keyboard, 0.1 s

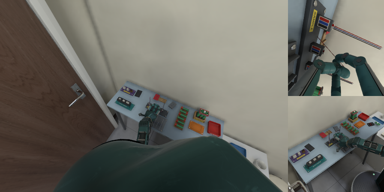R 101 750 428, 47 12 87, 17 -98 4, 8, tips 0 21 118, 6 3 149, -7 4 151. Base. Head -35 55. Camera 824, 0 82 57, 100 0 0

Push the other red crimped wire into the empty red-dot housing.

> a1 k1 q2 l1 x8
